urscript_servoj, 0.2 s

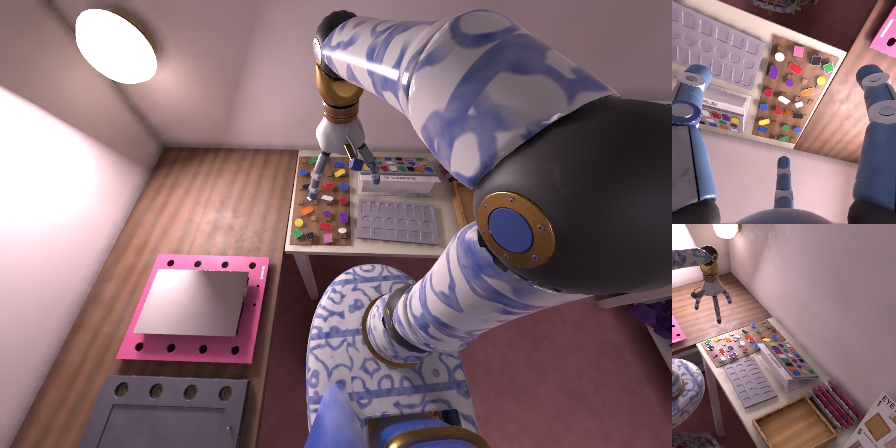R joints -2 -4 16 112 1 73 -55, 372 104 297, -1 0 -100, 31 95 0, 142, tips 0 -82 147, 71 41 147, -71 41 147. Torso joints 474. Base. Camera 6 145 720, 49 -4 -87, -9 -100 0
servoj([-0.0300, -0.0778, 0.2747, 1.9557, 0.0230, 1.2673, -0.9534])
rq_move(0)
set_thumb([0.000, -0.082, 0.147])
set_index([0.071, 0.041, 0.147])
set_middle([-0.071, 0.041, 0.147])
set_torso([0.474])
set_base([0.000, 0.000, 0.0000])

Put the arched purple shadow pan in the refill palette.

servoj([-0.0295, -0.0796, 0.2738, 1.9571, 0.0240, 1.2672, -0.9551])
set_base([0.015, -0.003, 0.1001])
